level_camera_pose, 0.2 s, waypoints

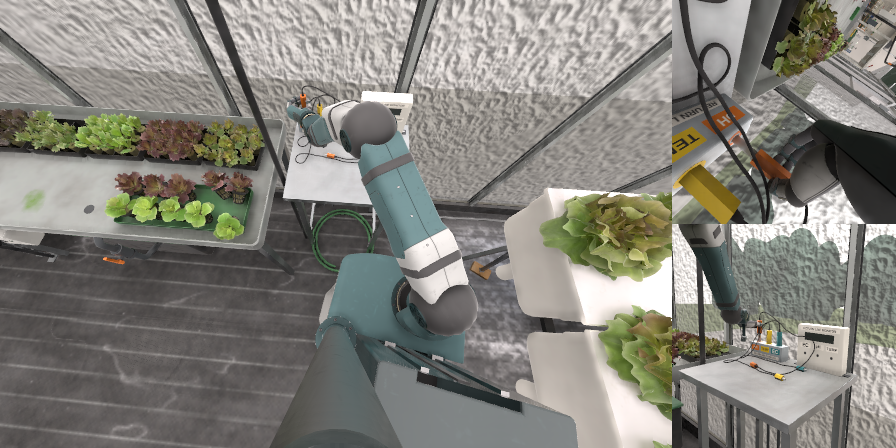R -124 627 744, 19 18 96, -98 8 18, 17, tips 15 32 124, 24 64 126, 6 63 126. Camera 773, 0 93 36, 100 0 0
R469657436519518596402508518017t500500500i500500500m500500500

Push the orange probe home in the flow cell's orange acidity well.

R469658436520518596402508518001t503529488i497482494m500485493
